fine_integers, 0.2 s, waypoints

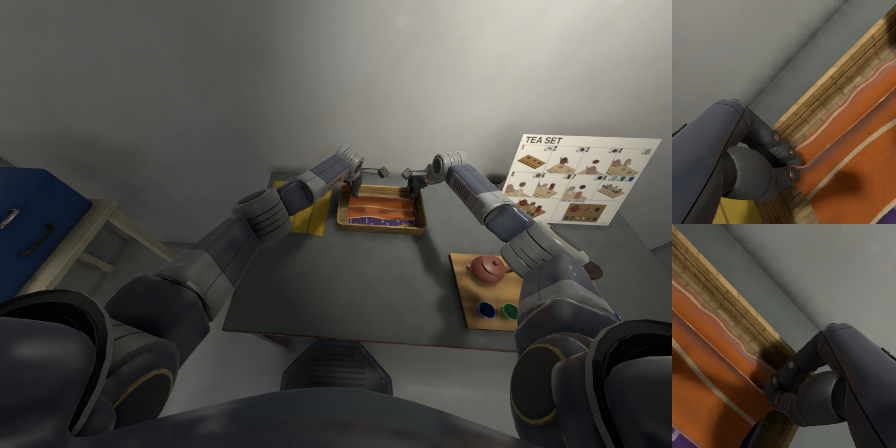R 671 -251 60, -14 -3 -99, 97 18 -14, 0, tips 15 40 125, 25 46 124, 8 48 126, -10 43 56, -22 42 51. L 674 -38 60, -14 3 -99, -97 20 14, 0, tips 15 -41 125, 23 -50 126, 6 -49 126, -10 -43 56, -22 -42 51. Base. Head 3 56. Camera 103 3 695, 56 3 -83, 5 -100 0
67059,-25092,6018,-19549,-23422,1676,0,1456,3996,12473,2539,4556,12409,785,4780,12591,-1046,4300,5585,-2190,4174,5117,67395,-3769,5993,19297,-23612,-1689,0,1521,-4059,12492,2333,-4961,12552,558,-4855,12572,-1008,-4345,5568,-2193,-4196,5104,0,0,0,501,9763

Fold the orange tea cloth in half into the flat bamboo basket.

67072,-25136,5631,-19586,-23466,1593,0,1779,6386,11458,1990,3667,12001,441,3601,11919,-1020,4268,5585,-2150,4170,5120,67420,-3724,5509,19339,-23661,-1632,22,1742,-6439,11494,2003,-3769,12050,488,-3661,11880,-1020,-4372,5540,-2124,-4129,5073,-1,-2,0,494,9763
